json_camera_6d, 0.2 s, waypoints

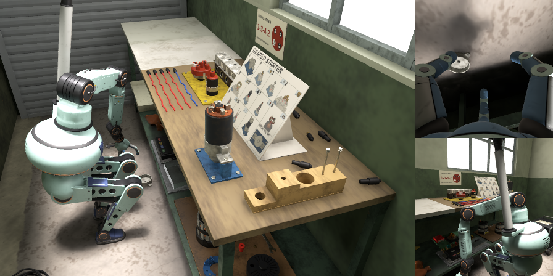R -513 114 2236, 17 69 70, 35 -71 61, 106, tips 0 -62 147, 53 30 147, -53 30 147. Base. Camera 1509, 0 -84 -55
{"arm": {"position": [-0.513, 0.114, 2.236], "rotation": [-0.921, -0.143, 0.363, 0.351, -0.711, 0.609], "gripper": 0.106, "thumb": [0.000, -0.062, 0.147], "index": [0.053, 0.030, 0.147], "middle": [-0.053, 0.030, 0.147]}, "base": [0.000, 0.000, 0.000]}

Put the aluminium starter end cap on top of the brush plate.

{"arm": {"position": [-0.496, 0.166, 2.253], "rotation": [-0.873, -0.142, 0.467, 0.401, -0.753, 0.521], "gripper": 0.107, "thumb": [0.000, -0.062, 0.147], "index": [0.053, 0.030, 0.147], "middle": [-0.053, 0.031, 0.147]}, "base": [0.000, 0.000, 0.000]}
